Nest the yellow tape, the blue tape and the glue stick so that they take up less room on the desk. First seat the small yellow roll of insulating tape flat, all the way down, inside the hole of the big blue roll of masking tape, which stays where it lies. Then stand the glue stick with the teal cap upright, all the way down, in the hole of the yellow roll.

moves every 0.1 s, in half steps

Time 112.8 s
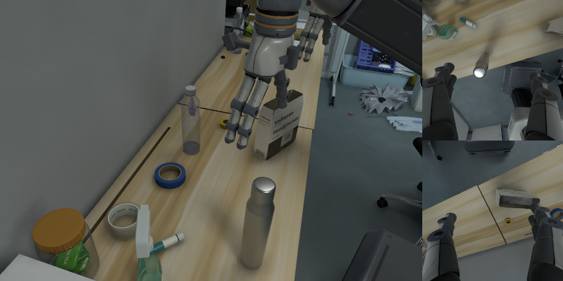C537 R573580468500600501438500422126t500425646i512574647m488574647e595529460 L524575368500600500562500579126t500575645i512426647m488426647e546525366

R502498500 L502498500t500499500i500501500m500501500
L501500508t500491500i500509500m500509500
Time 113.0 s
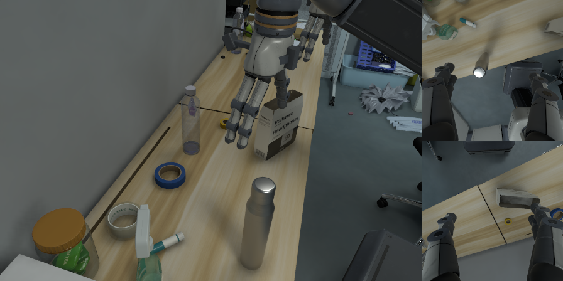C537 R573580468500600501438500422126t500425646i512574647m488574647e595529460 L524575368500600500562500579126t500574646i512427647m488427647e546525366

L501506520t500488500i500512500m500512500
L498514545502504502500t500489500i500511500m500511500
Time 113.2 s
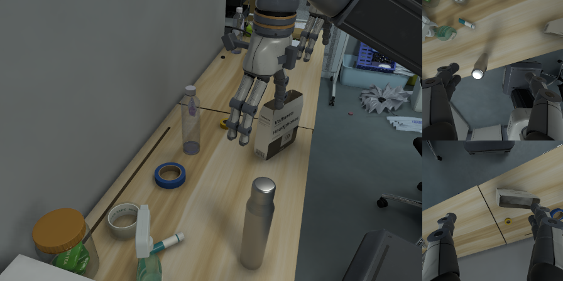C537 R573580468500600501438500422126t500425646i512574647m488574647e595529460 L523576370500600500562500579112t500565646i512436647m488436647e546525367

L497524569504506503500t500492500i500511500m500511500
L496528589507506505500t500493500i500511500m500511500
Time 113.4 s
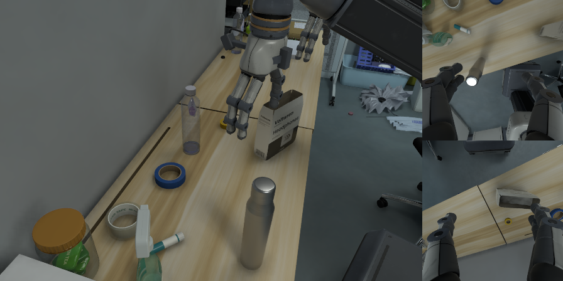C537 R573580468500600501438501422126t500425646i512574647m488574647e595529460 L523579378498600502564500577102t500561646i512442647m488442647e546527372

L496530595507506507500t500494500i500511500m500511500
L497532597509506507500t500494500i500511500m500511500
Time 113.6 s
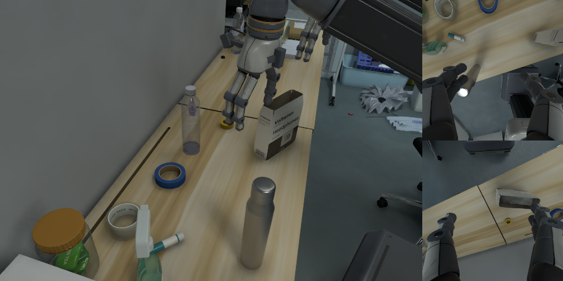C537 R573580468500600501438500422126t500425646i512574647m488574647e595529460 L522583388496600504565500576091t500557646i512449647m488449647e547530379

L499532597511508507500t500494500i500511500m500511500
L499530599511508507500t500493500i500511500m500511500
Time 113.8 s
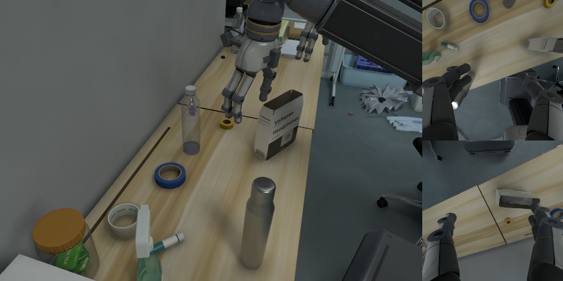C537 R573580468500600501438500422126t500425646i512574647m488574647e595529460 L521586398494600508568498574081t500553646i512455647m488455647e547533386

L499530597511508509500t500492500i500511500m500511500
L501530597513510508500t500491500i500512500m500512500
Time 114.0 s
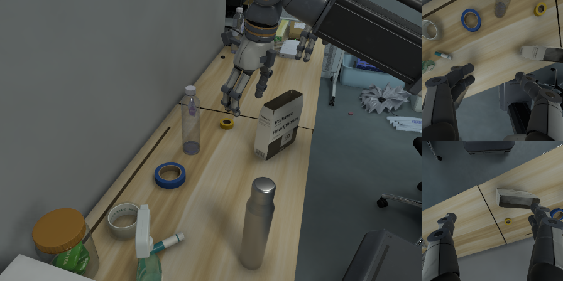C537 R573580468500600501438500422126t500425646i512574647m488574647e595529460 L521589408492599511570498572070t500549646i512461647m488461647e548536392

L503532596513510508500t500491500i500512500m500512500
L503532596511512509500t500491500i500512500m500512500
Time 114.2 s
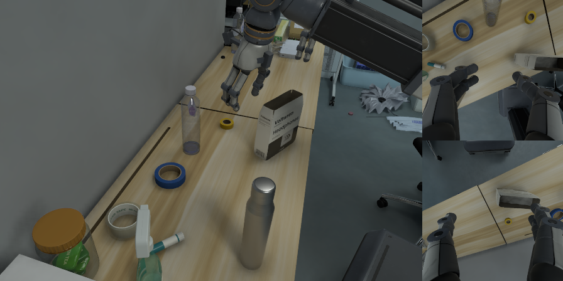C537 R573580468500600501438500422126t500425646i512574647m488574647e595529460 L521593418490598516572497569057t500543646i512469647m488469647e549539398

L503536596511512507500t500491500i500506500m500506500
L500538595509514507500t500489500i500505500m500505500
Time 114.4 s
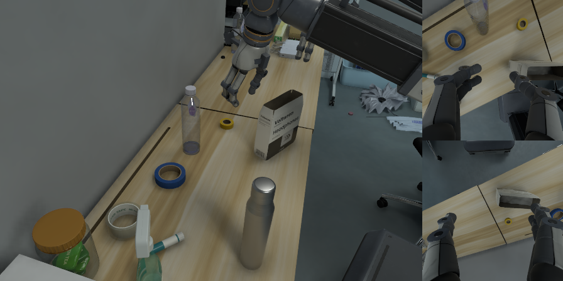C537 R573580468500600501438500422126t500425646i512574647m488574647e595529460 L521596426489598518575496566049t500539646i512473647m488473647e550543404

L498540593509514507500t500488500
L496544591509516507500t500497499i500504499m500504499
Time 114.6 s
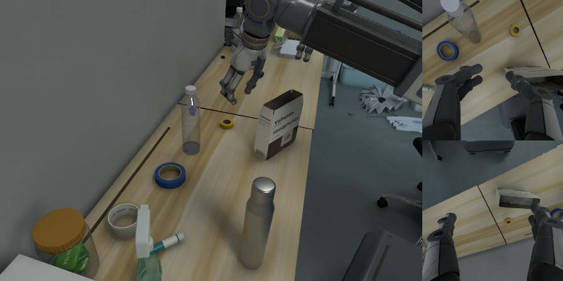C537 R573580468500600501438500422126t500425646i512574647m488574647e595529460 L520601438487597523579496561039t500531646i512475647m488475647e550547411

L495550587507516507500t500489496i500510497m500510497
L495556585505518507500t500496499i500502499m500502499
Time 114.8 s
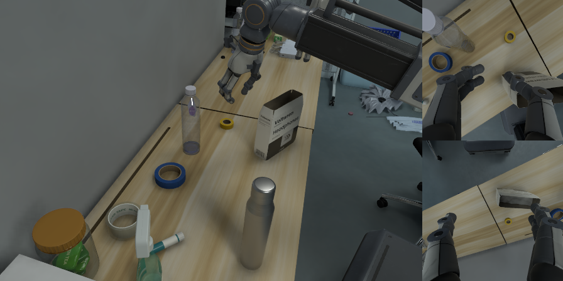C537 R573580468500600501438500422126t500425646i512574647m488574647e595529460 L519607446486596525582497556030t500527644i512480645m488480645e549552417

L493558582503518508500t500489498i500506499m500506499
L490562578503518508500t500500502i500495502m500495502
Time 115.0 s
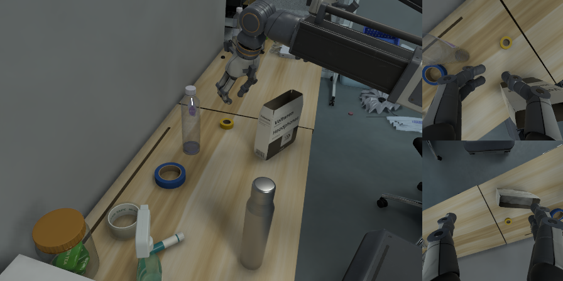C537 R573580468500600501438500422126t500425646i512574647m488574647e595529460 L518613455486595527586498551025t500523644i512481645m488481645e548557424

L490566576503518508500i500496501m500496501
L490568576503516508500
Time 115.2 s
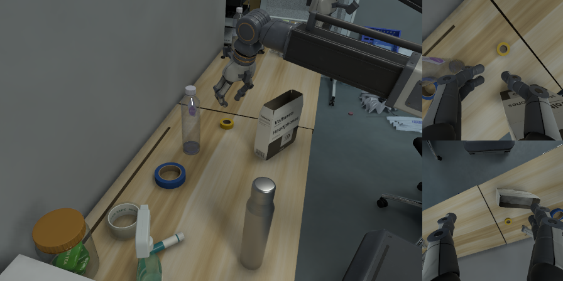C537 R573580468500600501438500422126t500425646i512574647m488574647e595529460 L517619461485595528588500547029t500524645i512478646m488478646e547563430

L488566576501514506500
L489560570501514506500t500501500
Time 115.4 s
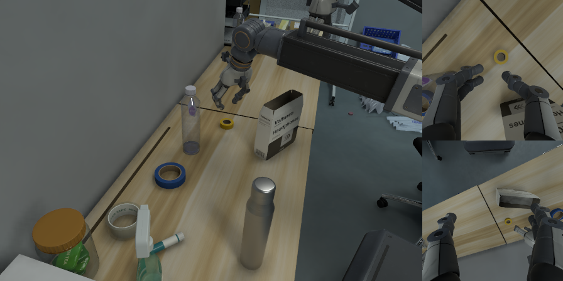C537 R573580468500600501438500422126t500425646i512574647m488574647e595529460 L516627471485595529591502541032t500525646i512476646m488476646e546569436

L492554564501512506500
L496540547
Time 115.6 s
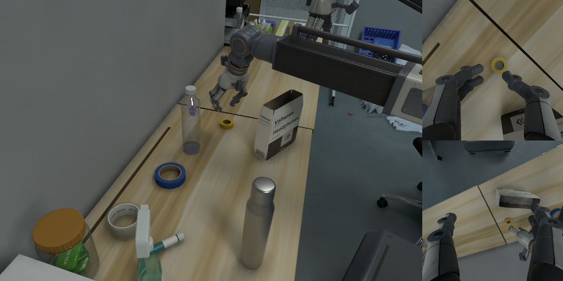C537 R573580468500600501438500422126t500425646i512574647m488574647e595529460 L515633477485594530593503537032t500526646i512476646m488476646e544574442

L498524531502504502500
L498510514
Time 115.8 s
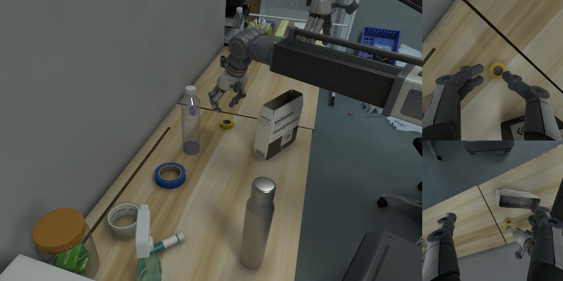C537 R573580468500600501438500422126t500425646i512574647m488574647e595529460 L514635479485594531593503536033t500526646i512476646m488476646e544577445

L501502506
L502498502
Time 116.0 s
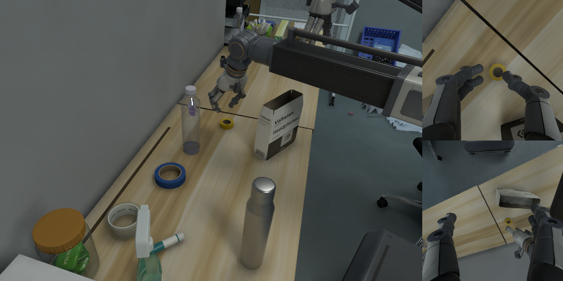C537 R573580468500600501438500422126t500425646i512574647m488574647e595529460 L514636480485594531593503536033t500526646i512476646m488476646e543578446

L502498500
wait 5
L502494498
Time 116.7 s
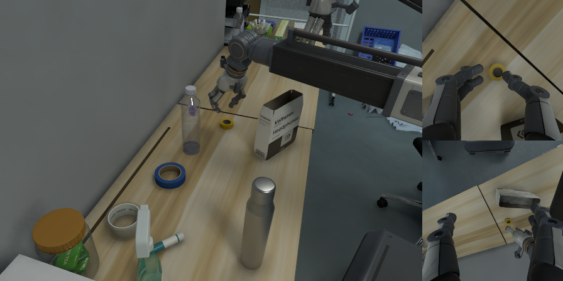C537 R573580468500600501438500422126t500425646i512574647m488574647e595529460 L514636480485594531593503536033t500526646i512476646m488476646e543578446

L502492498
hold
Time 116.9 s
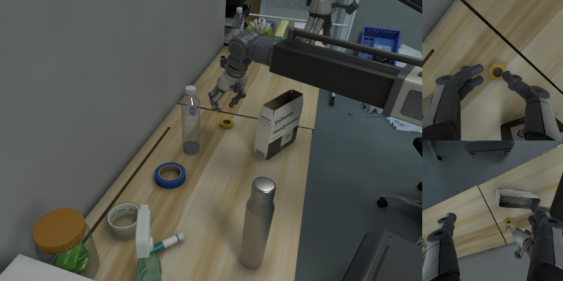C537 R573580468500600501438500422126t500425646i512574647m488574647e595529460 L514635480485594531593503536033t500526646i512476646m488476646e544578445

hold
hold
L502506498t500495500i500505500m500505500
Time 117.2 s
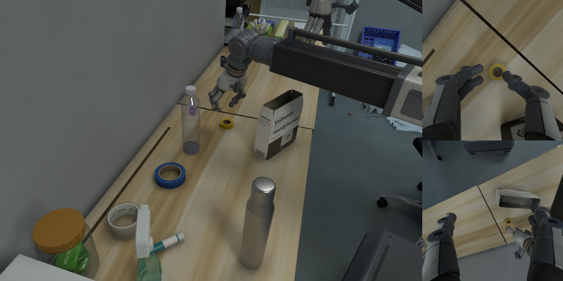C537 R573580468500600501438500422126t500425646i512574647m488574647e595529460 L514635480485594531593503536033t500526646i512476646m488476646e544577445

L500516498
L497534496t500495500
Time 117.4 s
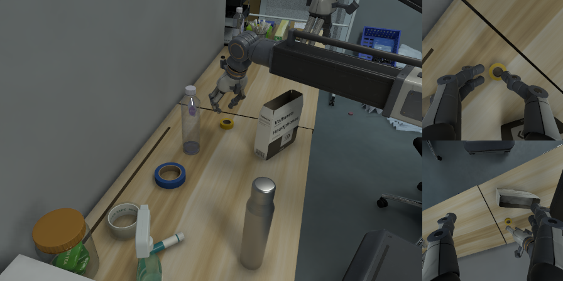C537 R573580468500600501438500422126t500425646i512574647m488574647e595529460 L514637480485594531593503536026t500522646i512479646m488479646e543579445

L497546496t500495500i500505500m500505500
L499550496t500497499i500502500m500502500
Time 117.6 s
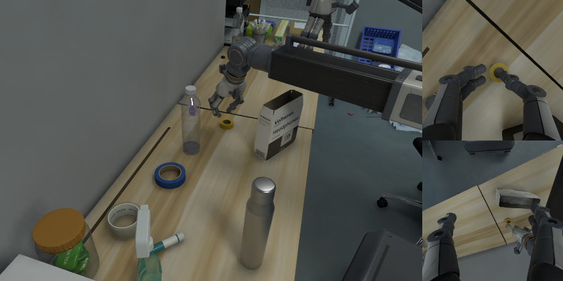C537 R573580468500600501438500422126t500425646i512574647m488574647e595529460 L514642479485594531593503536022t500520646i512481646m488481646e543583445

L500542498t500489496i500508498m500508498
L500532498t500497499i500502499m500502499
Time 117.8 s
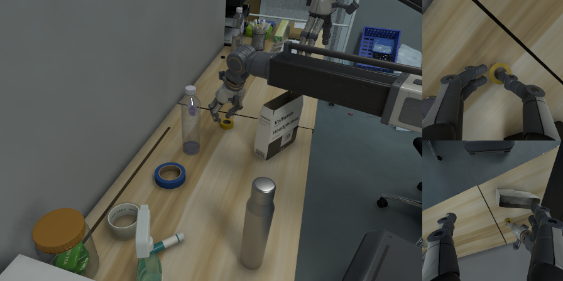C537 R573580468500600501438500422126t500425646i512574647m488574647e595529460 L514646479485594531593503536016t500516644i512483646m488483646e543587445

L502522498t500492497i500506498m500506498
L502514498t500501501i500500501m500500501
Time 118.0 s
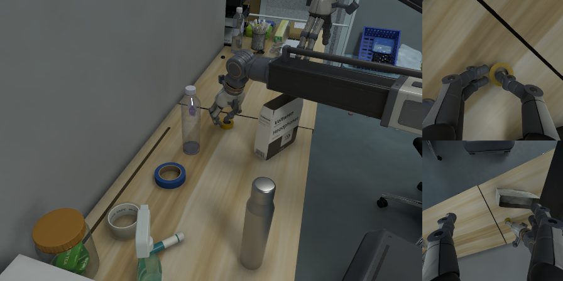C537 R573580468500600501438500422126t500425646i512574647m488574647e595529460 L513649479485594531593503536010t500513643i512486645m488486645e543590445

L502512500t500496499i500504499m500504499
L502508500t500505503i500497502m500497502
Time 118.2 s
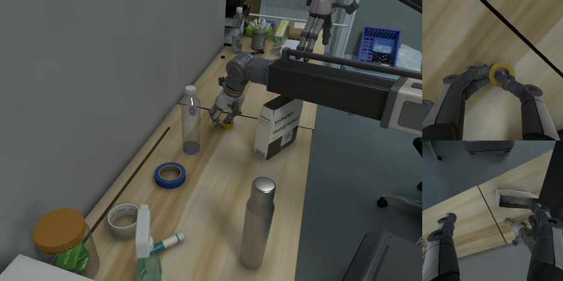C537 R573580468500600501438500422126t500425646i512574647m488574647e595529460 L513651479485594531593503536008t500512643i512487645m488487645e543591445

L502504500t500505502
hold
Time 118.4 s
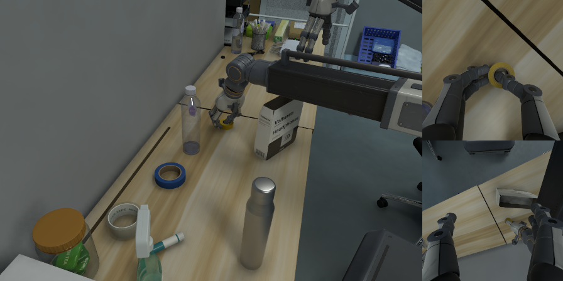C537 R573580468500600501438500422126t500425646i512574647m488574647e595529460 L514652479485594531593503536012t500515645i512486646m488486646e543592445

hold
hold
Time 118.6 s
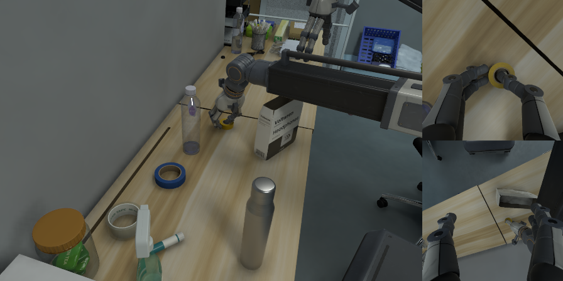C537 R573580468500600501438500422126t500425646i512574647m488574647e595529460 L514652479485594531593503536014t500516645i512485647m488486646e543592445

Lt500498500i500503500m500502500
Lt500495500i500506500m500504500
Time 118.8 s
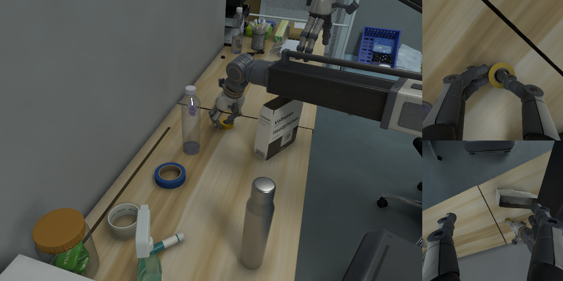C537 R573580468500600501438500422126t500425646i512574647m488574647e595529460 L514652479485594531593503536013t500516645i512486647m488486646e543592445

hold
Lt500495500i500506499m500505500
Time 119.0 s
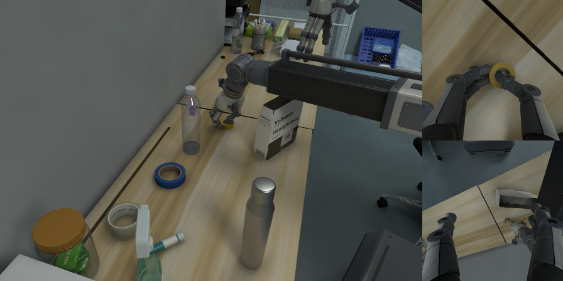C537 R573580468500600501438500422126t500425646i512574647m488574647e595529460 L514652479485594531593503536007t500513645i512489647m488489646e543592445

Lt500495500i500506499m500505500
Lt500501500i500501500m500505500
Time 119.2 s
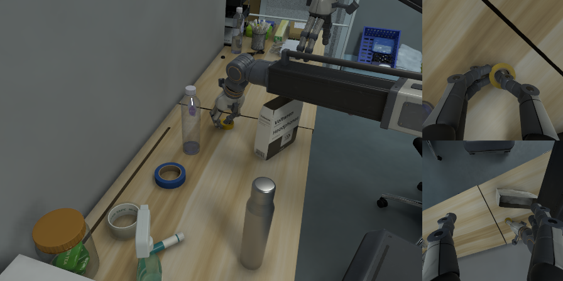C537 R573580468500600501438500422126t500425646i512574647m488574647e595529460 L513652479484594531593503536005t500512646i512490647m488490647e543592445

Lt500497499i500502499m500502499
Lt500491496i500507497m500505497
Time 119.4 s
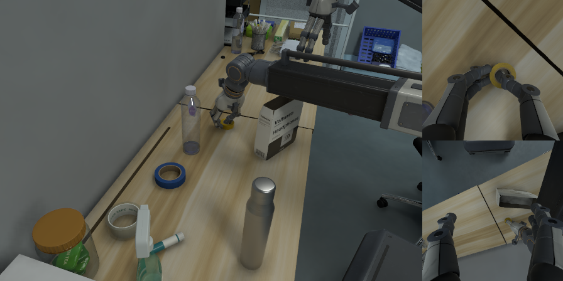C537 R573580468500600501438500422126t500425646i512574647m488574647e595529460 L514652479484594531593503536005t500512646i512490647m488491647e543591445

Lt500485493i500511495m500508496
Lt500485493i500512495m500510496
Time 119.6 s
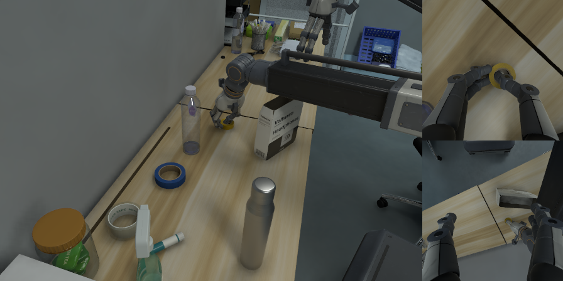C537 R573580468500600501438500422126t500425646i512574647m488574647e595529460 L514652479485594531593503536002t500510645i512491647m488491646e543592445

Lm500511496
L502492500t500490495i500509496m500508496
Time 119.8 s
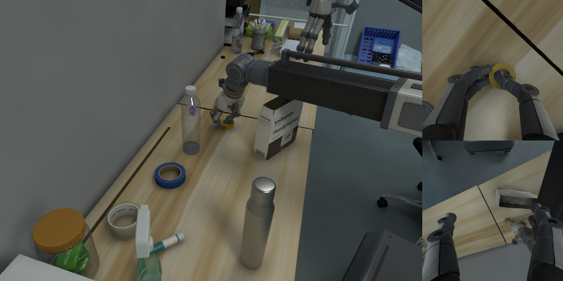C537 R573580468500600501438500422126t500425646i512574647m488574647e595529460 L514652479485594531593503536002t500510645i512491647m488491646e543592445

L502484500t500491496m500507497
L500466500
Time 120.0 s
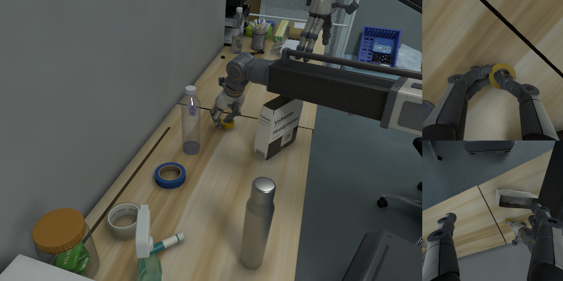C537 R573580468500600501438500422126t500425646i512574647m488574647e595529460 L514650479485594531593503536002t500510645i512491647m488491646e543591445

L502446498500498502500t500490496
L503420492501496508500
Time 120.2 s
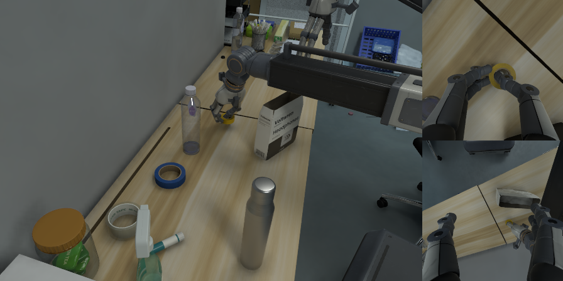C537 R573580468500600501438500422126t500425646i512574647m488574647e595529460 L514644479483594531593504537002t500511645i512491647m488491646e543587445

L506402481502494512500
L506402455502488512500
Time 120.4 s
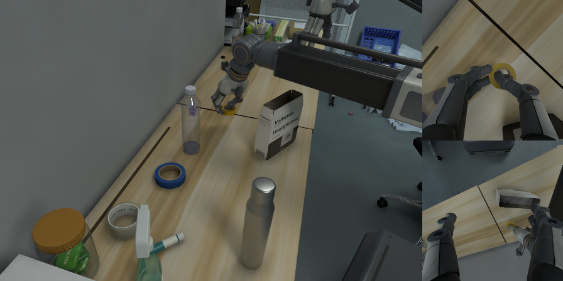C537 R573580468500600501438500422126t500425646i512574647m488574647e595529460 L514634477479593531592508539003t500511645i512491647m488491646e546579443

L507414427500482512500
L505432402495478511500
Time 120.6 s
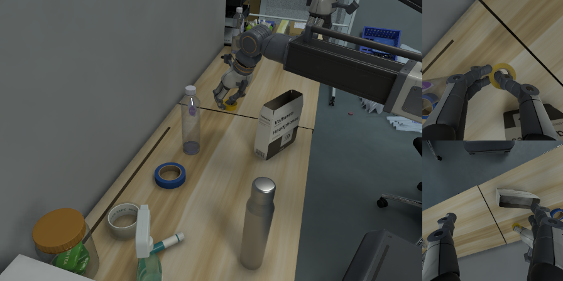C537 R573580468500600501438500422126t500425646i512574647m488574647e595529460 L514626468473592529588512546003t500511645i512491647m488491646e550573437

L504446393493476511500
L495460388491474509500t500489495i500509496m500508497
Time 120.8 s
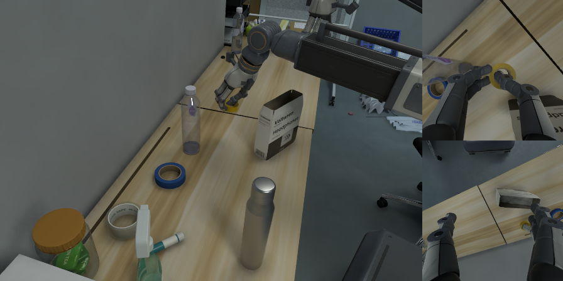C537 R573580468500600501438500422126t500425646i512574647m488574647e595529460 L514623460469591526585515551003t500511645i512491647m488491646e554568430

L485470385489472509500
L468478391487472510500
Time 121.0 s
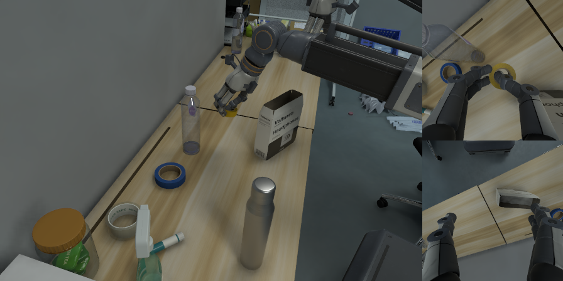C537 R573580468500600501438500422126t500425646i512574647m488574647e595529460 L512619445462591517577521560002t500510645i512491647m488491646e556566423

L452486395487472512500
L433494406485474510500t500490496i500508497m500507497
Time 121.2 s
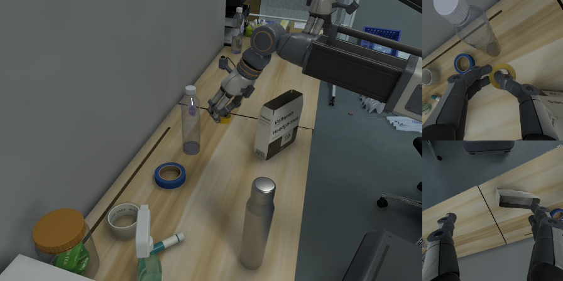C537 R573580468500600501438500422126t500425646i512574647m488574647e595529460 L507618435458590510570526566002t500510645i512491647m488491646e555565417

L420502416485474510500
L408510429483476508500
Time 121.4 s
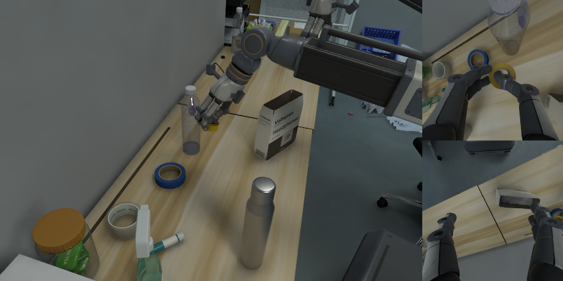C537 R573580468500600501438500422126t500425646i512574647m488574647e595529460 L498619427454589501564532570003t500510645i512491647m488491646e550566415

L403516438483478508500t500489495i500510496m500508497
L400526446483482506500t500487494i500511495m500510496
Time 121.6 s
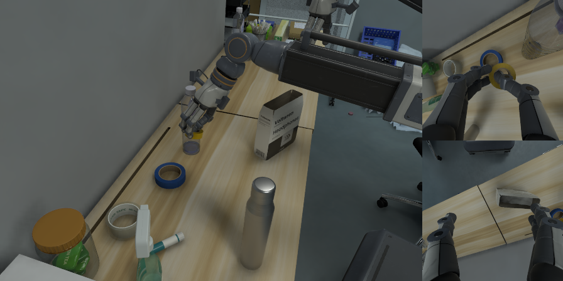C537 R573580468500600501438500422126t500425646i512574647m488574647e595529460 L488621420453588492558537573002t500510645i512491647m488491646e541568414

L405538450484482504500t500486493i500512494m500511495
L429556463486488500500
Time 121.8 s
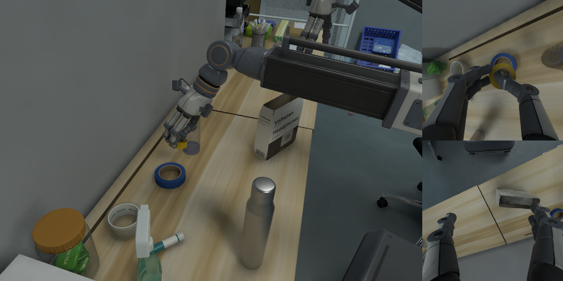C537 R573580468500600501438500422126t500425646i512574647m488574647e595529460 L478626415453587485553542574002t500510645i512491646m488491646e532572414

L459568477487492496500i500512495
L487558492491496495500
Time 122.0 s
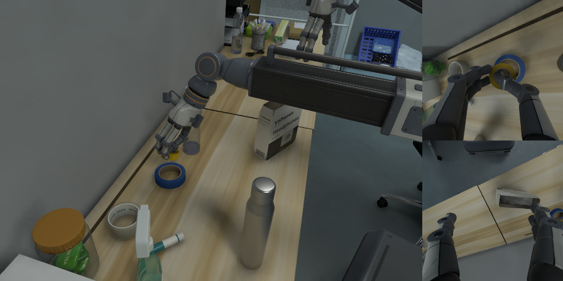C537 R573580468500600501438500422126t500425646i512574647m488574647e595529460 L475633413455587480553544573002t500510645i512491646m488491646e526578415

L497538496494498497500t500490496i500509497m500508497
L502518500t500491496i500508497m500507497
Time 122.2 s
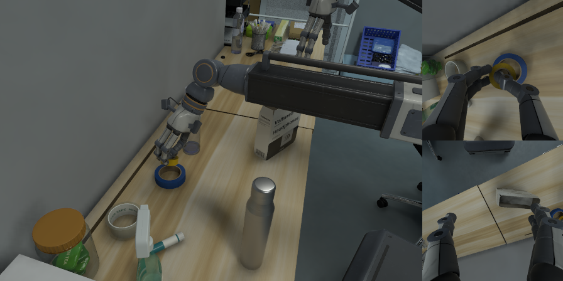C537 R573580468500600501438500422126t500425646i512574647m488574647e595529460 L475637413456587478553544573002t500510645i512491647m488491646e525582416

Li500509496
L502500502
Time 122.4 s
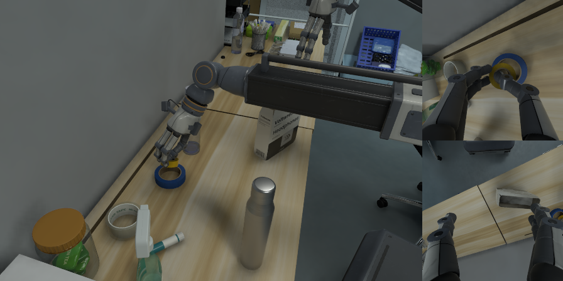C537 R573580468500600501438500422126t500425646i512574647m488574647e595529460 L475637413456587478553544573002t500510645i512491647m488491646e524583416

hold
hold
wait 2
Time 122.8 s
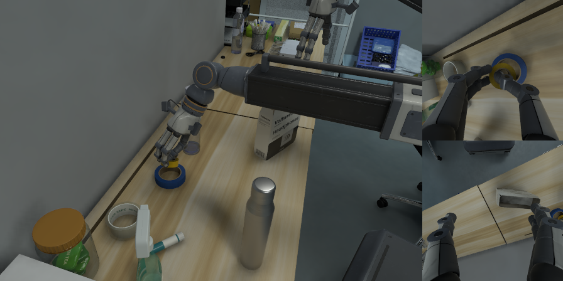C537 R573580468500600501438500422126t500425646i512574647m488574647e595529460 L475638413456587478553544573002t500510645i512491647m488491646e524583416

L502504500
L502516500498502500500
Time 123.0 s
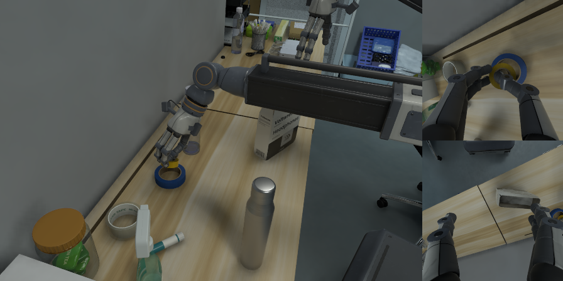C537 R573580468500600501438500422126t500425646i512574647m488574647e595529460 L475638413456587478553544572002t500510645i512491647m488491646e525583416

L500528500
L500534502
